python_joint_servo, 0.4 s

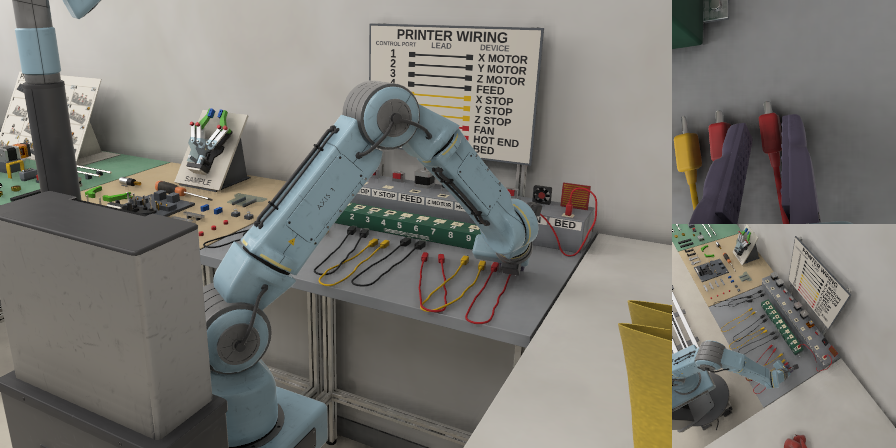R joints 32 36 -7 102 77 39 54, 610 -295 871, 73 8 -68, 10 -99 0, 23. Torso joints 400. Base. Camera -644 -628 1419, 80 49 -34, 52 -86 -1
arm.servo_j([0.564, 0.629, -0.117, 1.787, 1.336, 0.681, 0.944])
arm.gripper.move(0.023)
torso.move(0.400)
base.move(0.000, 0.000, 0.000)

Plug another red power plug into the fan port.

arm.servo_j([0.563, 0.631, -0.112, 1.798, 1.359, 0.674, 0.922])
arm.gripper.move(0.016)
